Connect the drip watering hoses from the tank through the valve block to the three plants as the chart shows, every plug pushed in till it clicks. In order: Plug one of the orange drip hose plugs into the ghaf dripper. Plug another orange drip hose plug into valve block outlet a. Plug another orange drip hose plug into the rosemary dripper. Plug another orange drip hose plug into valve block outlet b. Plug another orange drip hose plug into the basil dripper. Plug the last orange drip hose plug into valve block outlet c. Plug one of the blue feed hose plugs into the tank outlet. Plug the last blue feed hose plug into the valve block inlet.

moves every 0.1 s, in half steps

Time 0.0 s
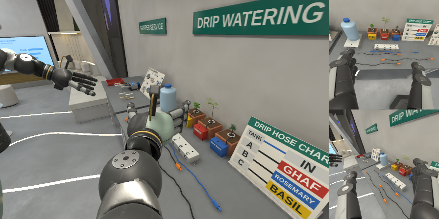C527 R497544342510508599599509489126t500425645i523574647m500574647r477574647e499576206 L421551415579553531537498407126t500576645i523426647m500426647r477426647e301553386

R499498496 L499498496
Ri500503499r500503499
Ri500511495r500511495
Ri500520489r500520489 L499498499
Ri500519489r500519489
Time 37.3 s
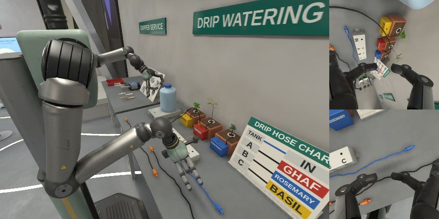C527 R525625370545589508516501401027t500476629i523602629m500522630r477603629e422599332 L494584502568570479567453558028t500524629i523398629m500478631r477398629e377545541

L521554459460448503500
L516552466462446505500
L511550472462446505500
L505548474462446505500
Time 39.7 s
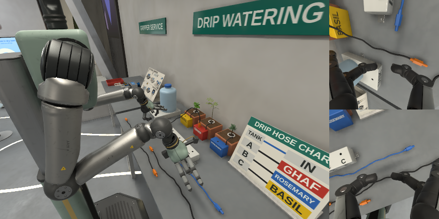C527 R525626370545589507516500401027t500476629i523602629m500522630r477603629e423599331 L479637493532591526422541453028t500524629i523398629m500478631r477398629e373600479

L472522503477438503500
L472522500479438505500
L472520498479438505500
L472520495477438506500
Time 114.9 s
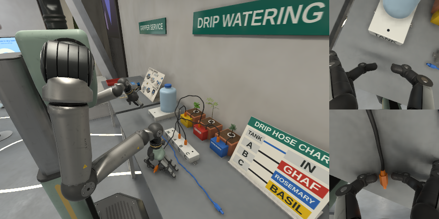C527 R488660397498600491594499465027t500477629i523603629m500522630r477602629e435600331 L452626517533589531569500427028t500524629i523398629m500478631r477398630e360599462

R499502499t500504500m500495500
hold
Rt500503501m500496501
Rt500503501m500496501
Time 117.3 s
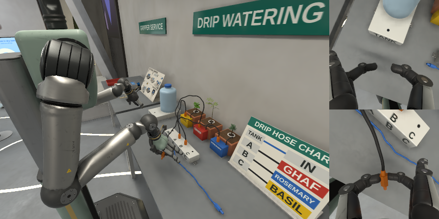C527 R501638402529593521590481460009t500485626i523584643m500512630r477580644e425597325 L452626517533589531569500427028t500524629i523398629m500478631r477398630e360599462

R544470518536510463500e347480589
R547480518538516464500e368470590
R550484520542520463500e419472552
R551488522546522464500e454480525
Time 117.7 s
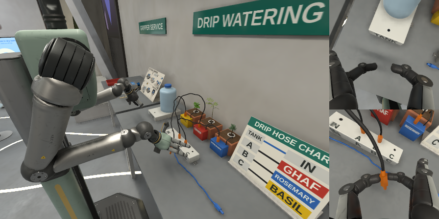C527 R512633407556573540577472442009t500485627i523584643m500512630r477578645e400593342 L452626517533589531569499427028t500524629i523398629m500478631r477398630e360599462

R553492523549524467500
R556496526550526468500
R557500527549526470500e516510507
R560504530550526471500e531518508
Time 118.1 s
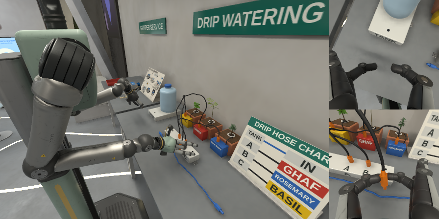C527 R525631412578541548558481421009t500485627i523584643m500512630r477578645e399592345 L452626517533589531569500427028t500524629i523398629m500478631r477398630e360599462

R561508529550524471500e537522533
R554512527545520474500e540522542
R547512523538514478500e551524525
R537510519525508485500e548520513
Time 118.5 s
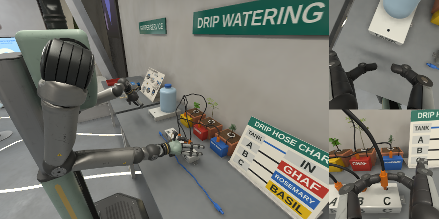C527 R537633418589511545545498411009t500485627i523584643m500512630r477578645e408597351 L452626517533589531569500427028t500524629i523398629m500478631r477398630e360599462

R530510512513506493500
R516506507
hold
Rm500479484
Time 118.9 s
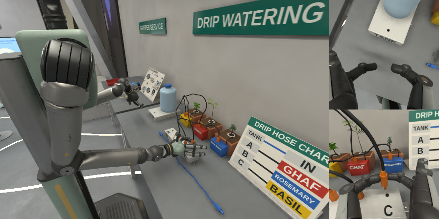C527 R540634419590508543544501410009t500485627i523584643m500512630r477578645e413599353 L452626517533589531569500427028t500524629i523398629m500478631r477398630e360599462

hold
hold
R500506497501500499500
R500514497
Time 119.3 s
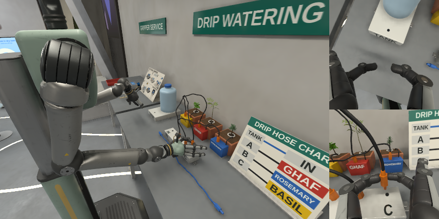C527 R540635419590507544544501410009t500485627i523584643m500512630r477578645e413599353 L452626517533589531569500427028t500524629i523398629m500478631r477398630e360599462

R501522496
R501524496499500499500
R501520496
R501516496
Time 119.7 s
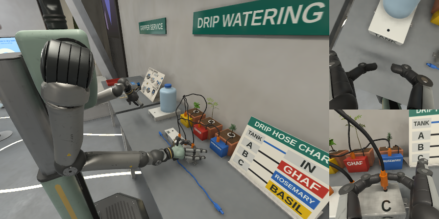C527 R541640418590507544544500410009t500485627i523584643m500512630r477578645e415600353 L452626517533589531569500427028t500524629i523398629m500478631r477398630e360599462

R503512500
R503512500
R504510501t500509498m500479483
R503510500
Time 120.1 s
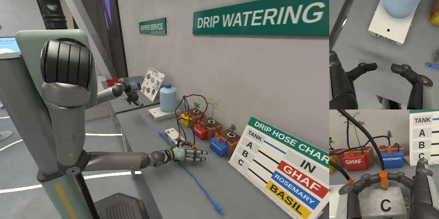C527 R542642419590507544544500410009t500485627i523584643m500512630r477578645e417600354 L452626517533589531569500427028t500524629i523398629m500478631r477398630e360599462

R500508500
R497510497
R496512496
R493514496
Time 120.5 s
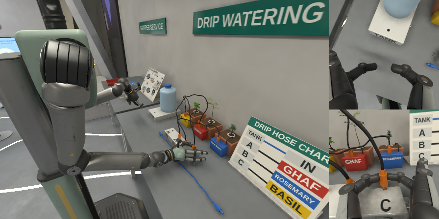C527 R542643419590506543544500410010t500484628i523584643m500512630r477578645e418601354 L452626517533589531569500427028t500524629i523398629m500478631r477398630e360599462

R493514496
hold
hold
hold
R497508497
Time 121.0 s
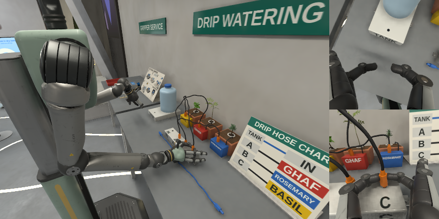C527 R541644418590506543544500410010t500484628i523584643m500512629r477578645e418601354 L452626517533589531569500427028t500524629i523398629m500478631r477398630e360599462

R494508497500500503500
R493508496
R493508496499500504500t500511495
R494510497
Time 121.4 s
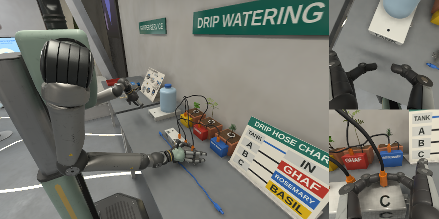C527 R541644418590508543544500410010t500484629i523584643m500512629r477578645e417600354 L452626517533589531569500427028t500524629i523398629m500478631r477398630e360599462

R494514497
R496520496
R496524496
hold
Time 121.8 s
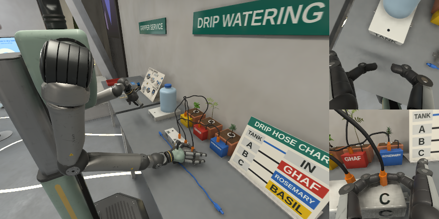C527 R541645418590508543543500410010t500484628i523584643m500511629r477578645e418601354 L452626517533589531569500427028t500524629i523398629m500478631r477398630e360599462

hold
R494510497
R494508497
R496506499m500480486
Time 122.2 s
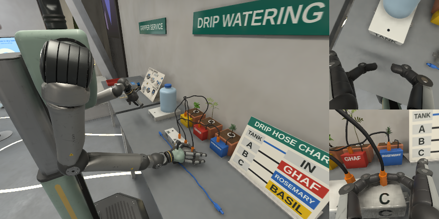C527 R541645418590508543543500410010t500484629i523584643m500511629r477578645e418601354 L452626517533589531569500427028t500524629i523398629m500478631r477398630e360599462

hold
hold
R496504499t500506498i500503499m500489494
R496502499t500500499i500501500m500499500
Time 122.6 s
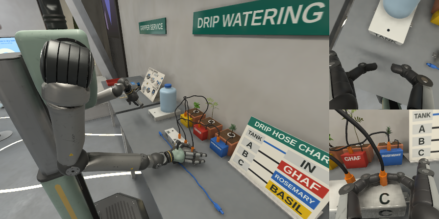C527 R541645418590508543543500410010t500484629i523585643m500512630r477578645e417600354 L452626517533589531569500427028t500524629i523398629m500478631r477398630e360599462

R496500499t500499500m500500499
R496498499i500498501m500500499
R496496501t500499500m500500499
R494494500i500499501m500501499r500502499
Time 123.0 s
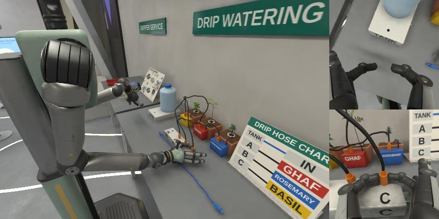C527 R541645418590509543543500410015t500482629i523583644m500514630r477578645e417600354 L452626517533589531569500427028t500524629i523398629m500478631r477398630e360599462

R487492496t500495500i500504498m500505500r500506497
R479490490t500493500i500512492m500508500r500515492
R469484483t500495500i500512491r500517490
R463480481t500498500i500508494m500504501
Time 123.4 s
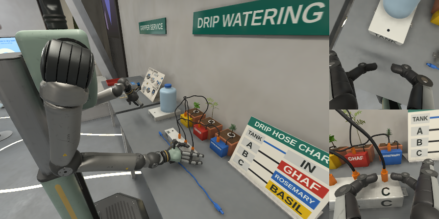C527 R535643416590509543544500410027t500477629i523592638m500521630r477593637e412599352 L452626517533589531569500427028t500524629i523398629m500478631r477398630e360599462

R466478481i500510492r500510493
R471480483r500508494
R477484489i500508493
R483488492r500502498
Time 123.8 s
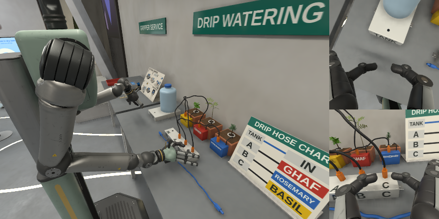C527 R530639413590509543544500410028t500477629i523599633m500522631r477602630e405596349 L452626517533589531569500427028t500524629i523398629m500478631r477398630e360599462

Ri500504496
Ri500504496r500501499
Ri500504496r500503497
Rr500503497
hold
Rr500503497
Ri500504496
R500500497
Ri500506494
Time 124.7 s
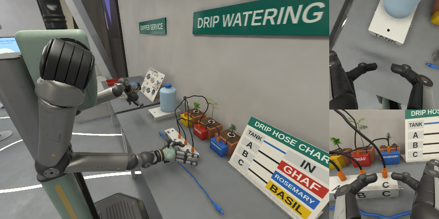C527 R529638413590509543544500410028t500477629i523598633m500522631r477600631e404596349 L452626517533589531569500427028t500524629i523398629m500478631r477398630e360599462

hold
hold
R486494478497500503500i500504496 L511506486499512501500
R472490457494502509500 L524514473499528504500
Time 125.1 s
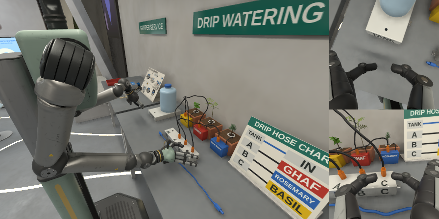C527 R527638410590511543543500410028t500477629i523599632m500522631r477600631e403595348 L454627515534590528564500423028t500524629i523398629m500478631r477398630e362599459

R469480431489510526500 L535520458500542506500
R475472417482516544500e439462483 L543524450503552508500
R486468414477520556500i500504496e462472479 L550526446506558511500
R499468418475520560500e496496487 L550528446507560513500
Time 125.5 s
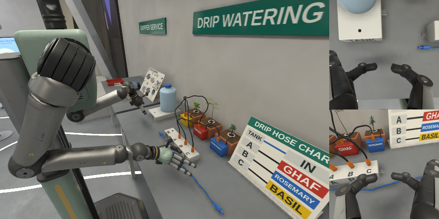C527 R523633392584545529532500405028t500477629i523598633m500522631r477600631e392588343 L463633504536592516529506405028t500524629i523398630m500478631r477398629e372601448

R506468422478520563500e524518512 L552528447507560515500
R512470425481522563500i500504496e560540525 L553530445507560518500
R512476439485518553500e586546509 L547526451507554518500
R508480455491510541500e604542470 L542524454506546517500
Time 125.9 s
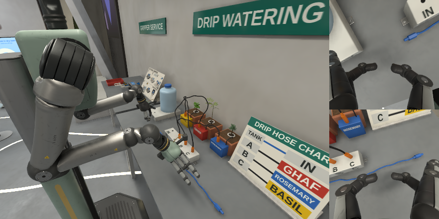C527 R524628378561579512520500402028t500477629i523598633m500522631r477600631e402594344 L474639493528596508486512402028t500524629i523398630m500478631r477398629e376603457

R508484460493508535500e625532418 L538522456506542517500
R508486460495506528500i500504496e613518412 L544528448505546524500
R506490459496504518500e571506447 L554536441503550531500
R504492473497502511500e534502480 L553542443500548531500
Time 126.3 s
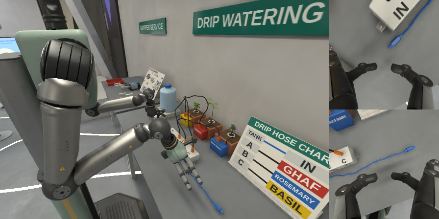C527 R525626370546588508516500401028t500477629i523598633m500522631r477600631e421599331 L485647482510599505451509413028t500524629i523398630m500478631r477398629e389603467

Ri500506494e515500493 L546540450499540530500
L533532463497524520500
L522526474499512510500
Ri500504496 L510516484
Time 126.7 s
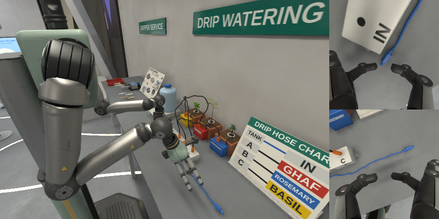C527 R525626369545589507516500401028t500477629i523599632m500522631r477600631e423599331 L491654474497600503436501423028t500524629i523398630m500478631r477398629e403602467

L503504494
hold
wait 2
Ri500504496
L499500499
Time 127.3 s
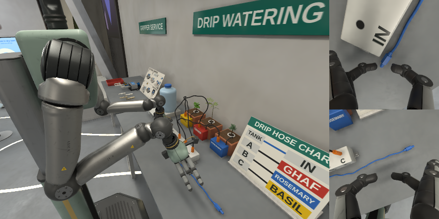C527 R525626369545589507516500401028t500477629i523598633m500522631r477600631e423599331 L491654474498600503437501423028t500524629i523398630m500478631r477398629e403602466

L497504497500502500500
L497508494499504501500
Ri500504496 L497508494499504501500
L499508496
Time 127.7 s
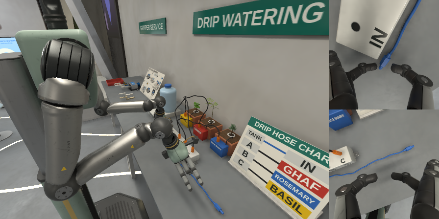C527 R525626369545589507516500401028t500477629i523598633m500522631r477600631e423599331 L491656473497600502435500424028t500524629i523398630m500478631r477398629e404602465

L500510497
L500510497
Ri500504496 L500508497
L499508499
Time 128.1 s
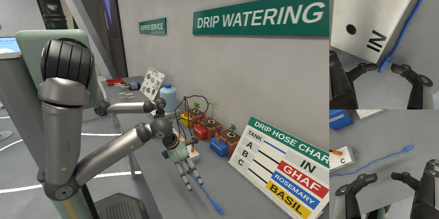C527 R525626369545589507516500401028t500477629i523598633m500522631r477600631e423599331 L492658472497600502435500424028t500524629i523398630m500478631r477398629e404602465

Ri500506494 L499510499
L499510499
L499508499
Ri500504496 L497506500
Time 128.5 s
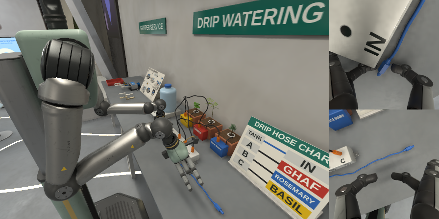C527 R525626369545589507516500401028t500477629i523599632m500522631r477600631e423599331 L492660472497600502435500424028t500524629i523398630m500478631r477398629e404602464

L497506500
hold
L497498500
hold
Ri500504496
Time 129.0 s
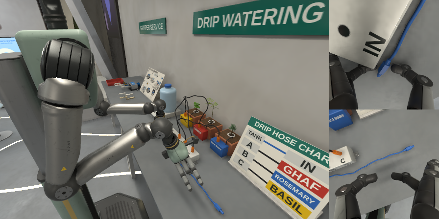C527 R525626369545589507516500401028t500477629i523598633m500522631r477600631e423599331 L492661472497600502435500424028t500524629i523398630m500478630r477398629e404602464

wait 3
Ri500504496
L499500501
L499502501t500498500m500502500
Lt500495500m500505500
Ri500504496
Lm500505500
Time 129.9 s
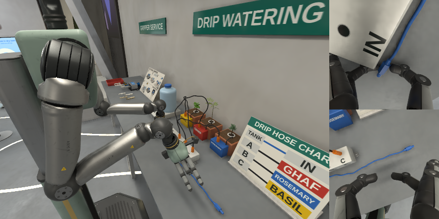C527 R525626369545589507516500401028t500477629i523598633m500522631r477601631e423599331 L492661472497600502435500424020t500520629i523398630m500482630r477398629e404602464

Ri500506494 Lt500497500m500505500
L499502499t500502500m500500501
Lt500497497i500501501m500507496r500501501
Ri500504496 Lt500492495i500504504m500515491r500504504
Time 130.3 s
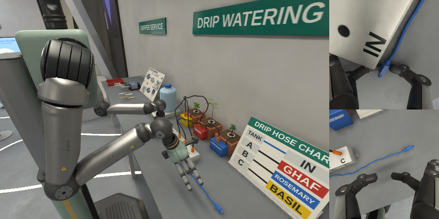C527 R525626369545589507516500401028t500477629i523599632m500522631r477601631e423599331 L492661472497600502435500424016t500519628i523398630m500485629r477398630e404602464

Lt500488493i500507506m500519488r500507506
L497500500i500508506m500515491r500507506
L497500500500502500500t500487494i500507506m500515493r500507506
Li500507505r500508506
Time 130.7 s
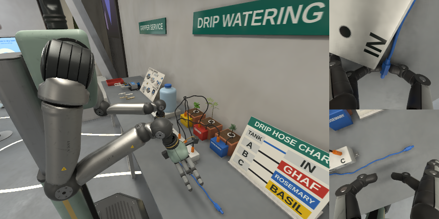C527 R525626369545589507516500401028t500477629i523598633m500522631r477601631e423599331 L492661472498600503435501424011t500517627i523401633m500488628r477403634e404602464

Ri500504496 Lt500487494i500506505m500516492r500508506
L496504499t500487493i500506505m500518491
hold
Li500508506m500519490r500507505
Ri500504496
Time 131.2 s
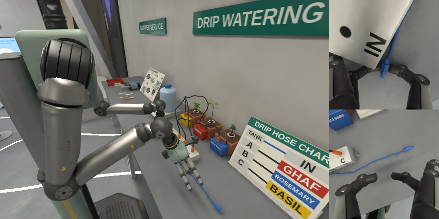C527 R525626369545589507516500401028t500477629i523598633m500522631r477601631e423599331 L492661472499600504434502424010t500516628i523403634m500488629r477405636e403602465

hold
hold
L482500505
Ri500504496 L462494513
L438486526
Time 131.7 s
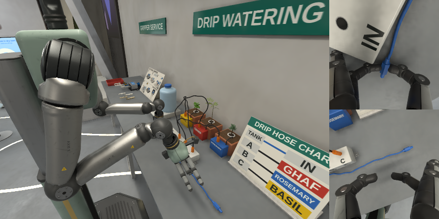C527 R525626369545589507516500401028t500477629i523598633m500522631r477601631e423599331 L489660473498600504434502425010t500516628i523406636m500488629r477408638e400603465

L419478538
L405472547500496500500i500503502r500503502
Ri500504496 L395470551503492500500
L392470551507488498500
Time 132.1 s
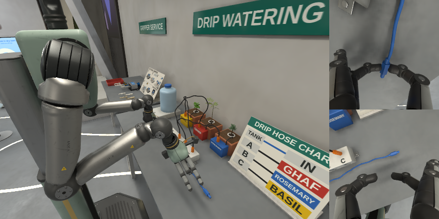C527 R525625369545589507516500401028t500477629i523598633m500522631r477601631e423599331 L470654483498600504436502423010t500516628i523411640m500488629r477412641e382603467

L392470551510484498500i500502501
L392470551513480496500
Ri500504496 L395472551514478494500
L393472552515474493500i500503502
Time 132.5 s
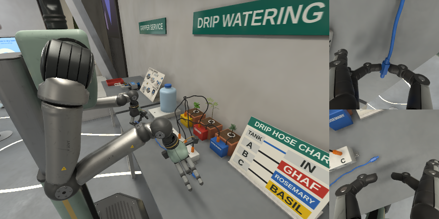C527 R525626369545589507516500401028t500477629i523597634m500522631r477601631e423599331 L446648495501599513448512415010t500516628i523413641m500488629r477412641e358598470

L392474551520472491500
L392476551522468488500
Ri500504497 L393476555524464484500i500500499
L396478555527460478500
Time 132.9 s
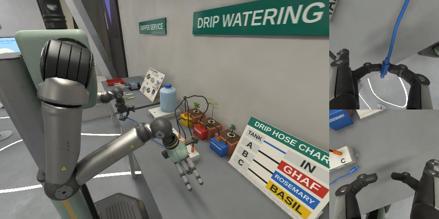C527 R525625369545589507516500401028t500477629i523597634m500522631r477601631e423599331 L423642507506596529471529409010t500516628i523416643m500488629r477412641e333583472

L405482552529460476500i500501500
Ri500504496 L414486551529458473500t500487492i500505502e438384610
L423490551529458470500e460422553
Ri500504497 L431492548529460467500i500505502m500518490e466454489
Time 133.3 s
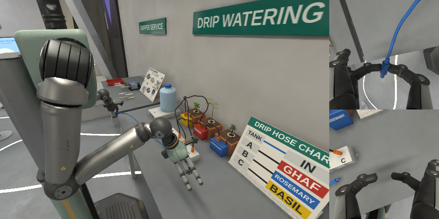C527 R524625370545589507516500401028t500477629i523599632m500522631r477601631e423599331 L405639518513585551508550414010t500516628i523419644m500488629r477412641e318561487

Ri500502498 L444492540529462464500e472478457
Ri500503497 L454494536529462461500e479494447
L465498533529464459500e489506445
L479502530528468457500
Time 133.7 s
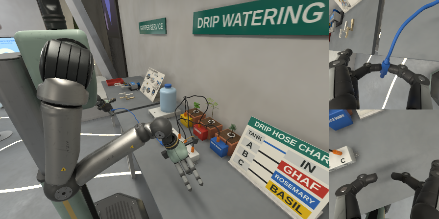C527 R524625369545589507516500401028t500477629i523602629m500522631r477601631e423599331 L395637527519568571546558433010t500516628i523421644m500488629r477412641e314557478

L491502530526470453500
L502502527525474452500
L513504524523478450500
L526506522525480449500
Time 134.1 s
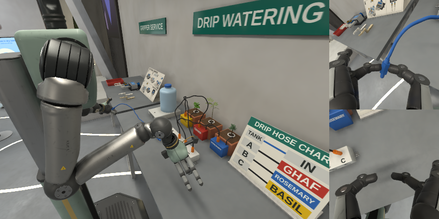C527 R524625369545589507516500401028t500477629i523603629m500522631r477601631e423599331 L395637534524545586577545455010t500516628i523422644m500488629r477412641e317565468

L541506521523482447500e549568467
L564506520522486446500
L588506518519488446500
L605506515515492453500
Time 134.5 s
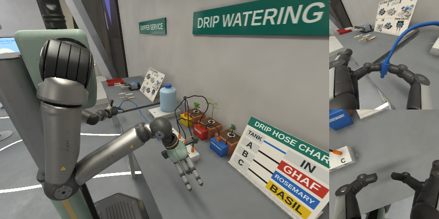C527 R524625369545589507516500401028t500477629i523603629m500522631r477601631e423599331 L408638539527521594594516470010t500516628i523422644m500488629r477412641e330581460

L619502512512496464500e603576489
L620500508508498480500e600564497
L620498505e599552490
L623496502
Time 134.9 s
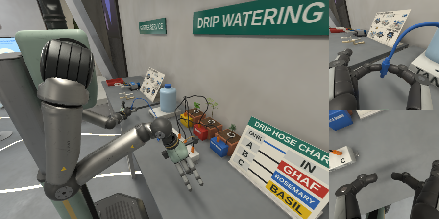C527 R525626369545589507516500401028t500477629i523603629m500522631r477601631e423599331 L434639541527510596596501473010t500516628i523422644m500488629r477412641e352596457

L623496500
L619496498
L622492498
L613492498e603516506
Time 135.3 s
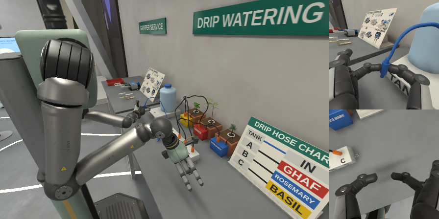C527 R525626369545589507516500401028t500477629i523603629m500522631r477601631e423599331 L461638540527510596596501473010t500516628i523422644m500488629r477412641e376602456

L595494497e588508507
L572494498
L547494498
L527496498
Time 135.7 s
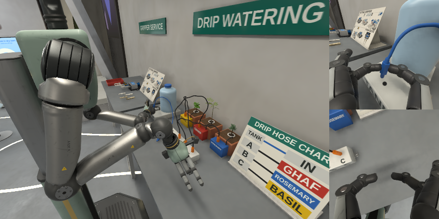C527 R525626369545589507516500401028t500477629i523603629m500522631r477601631e423599331 L478637540527510596596501473010t500516628i523422644m500488629r477412641e391603457

hold
hold
hold
hold
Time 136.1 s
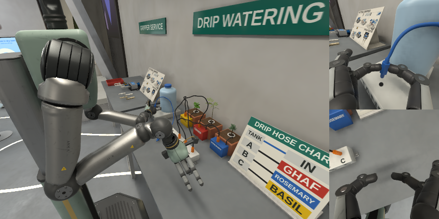C527 R525626369545589507516500401028t500477629i523603629m500522631r477601631e423599331 L480637540527510596596501472010t500516628i523422644m500488629r477412641e393603456

hold
L499498501501500499500
hold
hold
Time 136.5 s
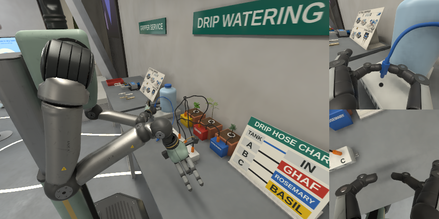C527 R525626369545589507516500401028t500477629i523603629m500522631r477601631e423599331 L480637540527510596596501472010t500516628i523422644m500488629r477412641e393603457

L499500499
hold
L499498499
hold
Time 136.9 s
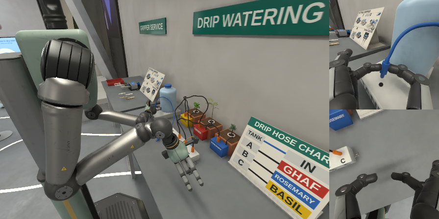C527 R525626369545589507516500401028t500477629i523603629m500522631r477601631e423599331 L480637540527510596596501472010t500516628i523422644m500488629r477412641e393603456

hold
hold
hold
hold
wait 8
